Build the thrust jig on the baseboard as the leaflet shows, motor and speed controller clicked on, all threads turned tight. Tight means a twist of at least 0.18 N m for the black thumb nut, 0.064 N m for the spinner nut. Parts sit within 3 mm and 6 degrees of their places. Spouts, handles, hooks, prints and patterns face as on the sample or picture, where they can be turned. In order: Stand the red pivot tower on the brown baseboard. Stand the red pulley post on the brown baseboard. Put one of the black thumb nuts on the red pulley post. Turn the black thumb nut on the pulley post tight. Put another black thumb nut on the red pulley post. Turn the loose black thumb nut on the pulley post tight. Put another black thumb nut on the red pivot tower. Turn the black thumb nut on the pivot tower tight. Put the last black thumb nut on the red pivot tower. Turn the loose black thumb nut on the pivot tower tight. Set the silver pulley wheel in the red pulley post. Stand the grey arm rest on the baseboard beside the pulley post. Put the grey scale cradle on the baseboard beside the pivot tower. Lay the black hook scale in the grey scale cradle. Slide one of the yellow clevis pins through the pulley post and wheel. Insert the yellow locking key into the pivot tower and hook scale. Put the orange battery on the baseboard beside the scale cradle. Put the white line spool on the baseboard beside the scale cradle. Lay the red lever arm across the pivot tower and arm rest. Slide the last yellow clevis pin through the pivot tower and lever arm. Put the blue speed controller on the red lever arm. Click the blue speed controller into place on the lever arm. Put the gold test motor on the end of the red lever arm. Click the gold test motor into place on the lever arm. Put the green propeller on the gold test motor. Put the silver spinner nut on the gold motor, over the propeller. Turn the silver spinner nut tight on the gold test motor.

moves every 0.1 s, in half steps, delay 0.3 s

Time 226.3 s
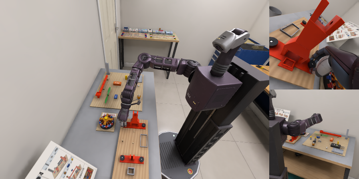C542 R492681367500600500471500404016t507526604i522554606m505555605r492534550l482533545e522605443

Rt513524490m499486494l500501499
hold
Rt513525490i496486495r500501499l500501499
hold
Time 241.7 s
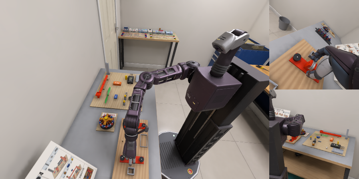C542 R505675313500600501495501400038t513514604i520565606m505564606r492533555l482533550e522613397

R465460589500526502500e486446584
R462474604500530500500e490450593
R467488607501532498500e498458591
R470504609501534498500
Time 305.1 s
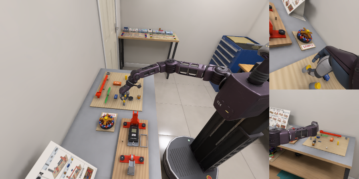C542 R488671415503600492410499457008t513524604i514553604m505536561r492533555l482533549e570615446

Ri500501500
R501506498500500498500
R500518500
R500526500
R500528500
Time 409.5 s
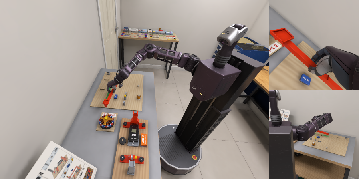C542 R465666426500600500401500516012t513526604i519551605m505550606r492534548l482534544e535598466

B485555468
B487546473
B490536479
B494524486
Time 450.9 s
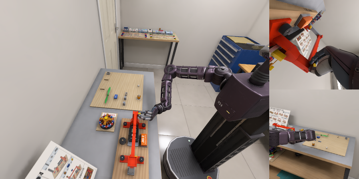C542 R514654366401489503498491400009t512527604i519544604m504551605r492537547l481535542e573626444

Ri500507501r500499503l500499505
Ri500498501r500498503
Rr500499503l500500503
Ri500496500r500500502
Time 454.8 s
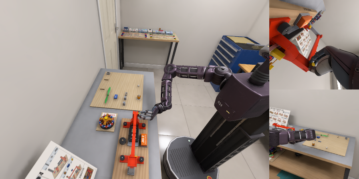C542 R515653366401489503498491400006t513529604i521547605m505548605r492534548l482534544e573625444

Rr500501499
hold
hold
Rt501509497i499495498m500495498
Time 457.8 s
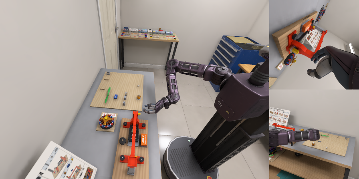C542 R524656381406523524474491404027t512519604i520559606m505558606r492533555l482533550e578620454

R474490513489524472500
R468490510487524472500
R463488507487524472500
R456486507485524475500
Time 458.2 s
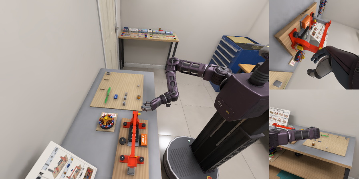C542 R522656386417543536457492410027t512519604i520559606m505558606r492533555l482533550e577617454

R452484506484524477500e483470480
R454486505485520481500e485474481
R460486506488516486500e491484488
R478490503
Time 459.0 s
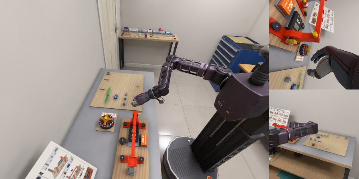C542 R507653389443569545434493425027t512519604i520559606m505558606r492533555l482533550e572609448

B503501497
B513505490
B527510479
B540515468
B549518460
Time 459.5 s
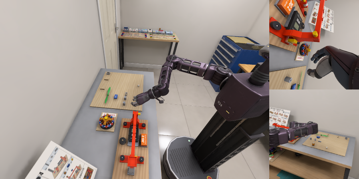C542 R507653390443569545433493426027t512519604i520559606m505558606r492533555l482533550e572609448

B556520456
B558520454
B556520455
R502498500 B550518459
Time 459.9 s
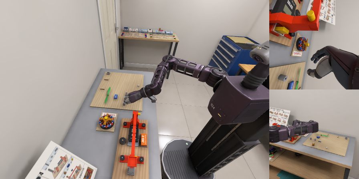C542 R494653395447569550426493433027t512519604i520559606m505558606r492533555l482533550e565609447

B540515467
B528510477
B514505488
hold
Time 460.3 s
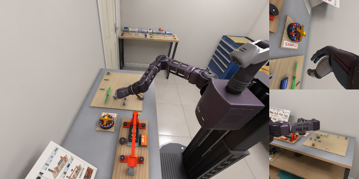C542 R477653404454569556419493442027t512519604i520559606m505558606r492533555l482533550e555609447

hold
hold
hold
hold
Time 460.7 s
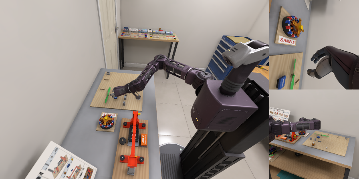C542 R474653407456569558417493445027t512519604i520559606m505558606r492533555l482533550e552609448

hold
hold
R500506508495506495500t500498501i500503500m500503500
R497514519487512491500t500495501i500506500m500506500
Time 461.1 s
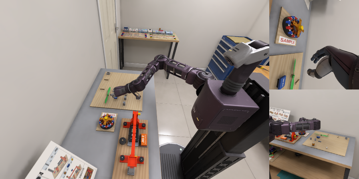C542 R474653407456569558417493445027t512519604i520559606m505558606r492533555l482533550e551609448

R493522531480520486500
R492524535476524485500
R492524535474524486500
R494524533472524486500
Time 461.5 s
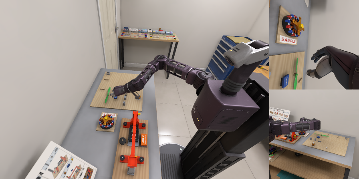C542 R473655410462574556414493450034t512516605i520563606m505562606r492533555l482533550e551609448

R494524533472524486500
R494524533470524489500
R494524533471524491500
R496524532471524491500
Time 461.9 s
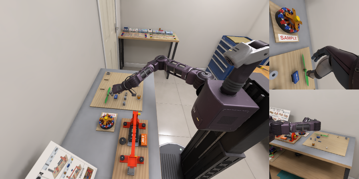C542 R472661417479586546406495466037t512515605i520565606m505564606r492533555l482533550e552611449

R494524533469524491500
R494524534467522494500
R494526534468522496500
R496526534468522496500
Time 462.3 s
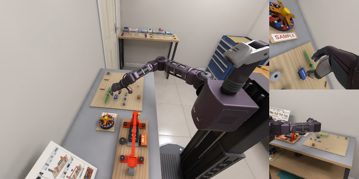C542 R471666423491595530402497483037t512515605i520565606m505564606r492533555l482533550e554613449

R496528534468522496500e507510504
R494526534470520497500e509510504
R496530526477516500500e504512501
R500530515486510501500
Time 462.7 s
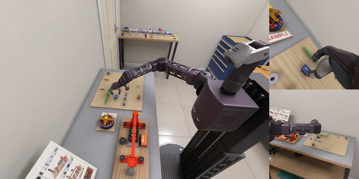C542 R470672429498600509400499499037t512515605i520565606m505564606r492533555l482533550e555615450

R501520506494504501500
hold
hold
R501498498
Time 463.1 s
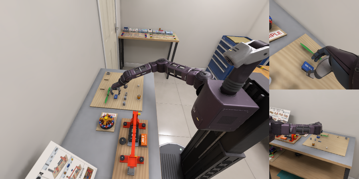C542 R469678434499600495400500508037t512515605i520565606m505564606r492533555l482533550e556618451

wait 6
R503498495
hold
R501498498
hold
hold
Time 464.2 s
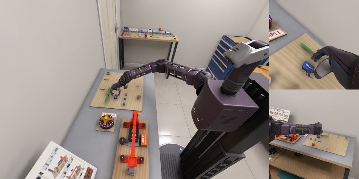C542 R469678434499600495400499508037t512515605i520565606m505564606r492533555l482533550e556618451

R502510500
R502522500
R502530500
R501528498
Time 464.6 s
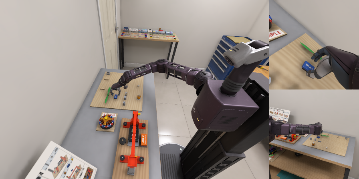C542 R469678434499600495400500508037t512515605i520565606m505564606r492533555l482533550e556618451

R501516498
hold
hold
hold
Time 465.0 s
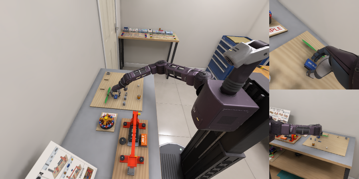C542 R469684434499600494400500508037t512515605i520565606m505564606r492533555l482533550e556621450

Rt500508500i500494500m500494500
hold
Rt500508500i500494500m500494500
Rt500507500i500494500m500494500
Ri500494500m500494500
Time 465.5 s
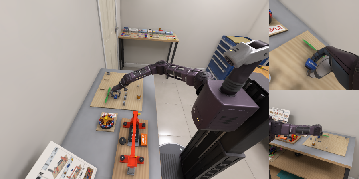C542 R469684434499600495400500508031t512518605i520562606m505561606r492533555l482533550e556621449

Rt500502499i500498499m500499499
Rt501508498i500497499m500498499
Rt502513496i500496499m500496498r500500498l500500498
Rt502515496i499494499m500494498l501500498
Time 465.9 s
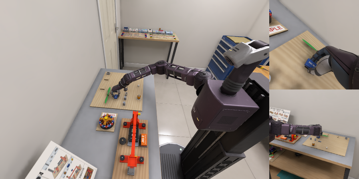C542 R469684434499600495400499508021t512523606i520556606m505556606r492533555l482533550e556621449

Ri499493498m499493497r500500497
Rt501513496l501501498
Rr500500498
Rm500494498r500500498l500500498
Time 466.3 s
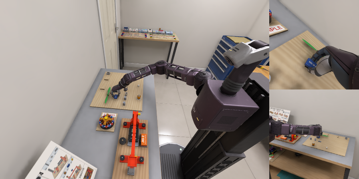C542 R469684434499600495400500508020t513525605i520557606m506557606r492533553l482533548e556621449

hold
Rr500500498l500500498
R501494498
R501476498
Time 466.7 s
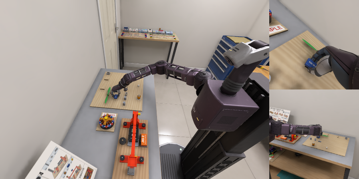C542 R469684434499600495400500508019t513524605i520556605m505556605r492533551l483533546e556621449

R501450498500498498500r500501498l500501498
R502420491
R501398481500498498500
R500388467499498496500
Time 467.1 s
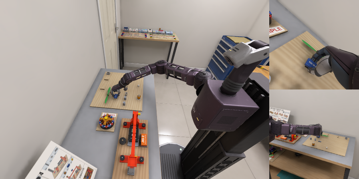C542 R469682434499600495400500508019t513524605i520556605m505556605r492533549l482533545e556621450

R498388453500496492500r499501499l500501500e486450493
R498398435500494490500e473450482
R499406422500492490500e467454475
R500420409498492490500
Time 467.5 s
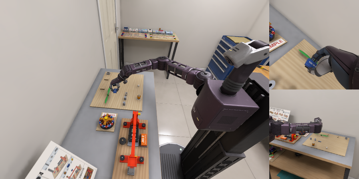C542 R469662430501600494400502507019t512524605i520556605m505556605r492534548l482534543e556613451

R501430399498492490500
R505444389500492490500
R508452385500492492500e461460452
R513464381e465452451
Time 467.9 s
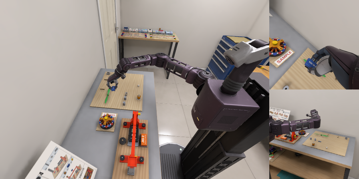C542 R469645415508599493400509502019t512524605i520556605m505556605r491535547l482535543e550605447

R518472384500496498500e472452453
R524480383e473458451
R528486384500498502500e475464451
R539494383501500504500e479460450
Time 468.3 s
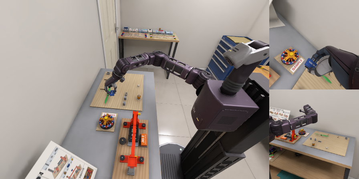C542 R470637392513599494401513498019t512524605i520556605m505556605r491535547l482535543e543597438

R548498387500502508500e482464451
R557502391500504510500e485460450
R566506395501504512500e486460446
R577510402500506515500e492452442
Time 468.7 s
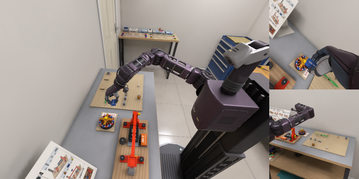C542 R476635370512599494401512497019t512524605i520556605m505556605r491535547l482535543e537589428

R587514412500508515500e499440432
R593518425500510515500e507426422
R595520437499512513500e510434415
R572526457500510508500e503466437
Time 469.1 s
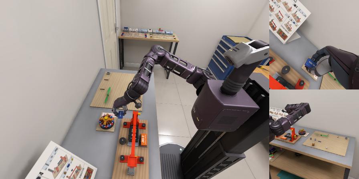C542 R489636350502600495400502500019t512524605i520556605m505556605r491535547l482535543e535581417

R546530476499506504500
R518522491
R506508499500500500500
hold
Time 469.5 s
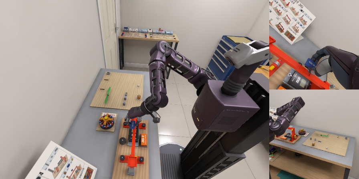C542 R505641339494600495400494507019t512524605i520556605m505556605r491535547l482535543e536569403

R501498498
hold
R501500498
hold
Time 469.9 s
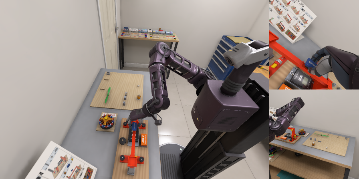C542 R506643339494600495400494507019t512524605i520556605m505556605r491535547l482535543e535570401

hold
hold
hold
hold
R502500500
hold
hold
R501500498
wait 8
R503504497
R507508496498502500500
R505510497
R503510497
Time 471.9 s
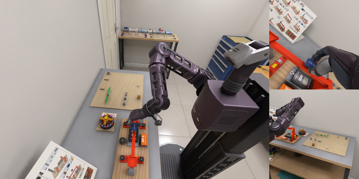C542 R506643339494600495400494507019t512524605i520556605m505556605r491535547l482535543e535570401

R502508500
R502508500
R502506500
R501506498
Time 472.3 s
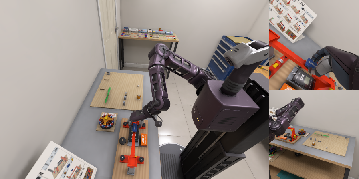C542 R507645338494600494400494508019t512524605i520556605m505556605r491535547l482535543e534572400

R501508498
R501510498
hold
hold
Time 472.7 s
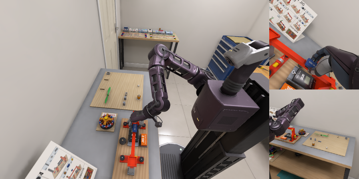C542 R507646338493600494400494508019t512524605i520556605m505556605r491535547l482535543e534572400

hold
Rt500513496m500496499r500501500
hold
hold
R500502500
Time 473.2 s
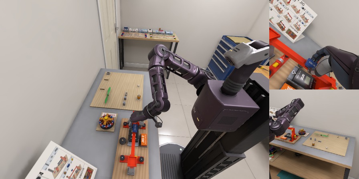C542 R507646338493600494401493508019t512524605i520556605m505556605r491535547l482535543e534573400

R500498500
R500498500
hold
R500500500
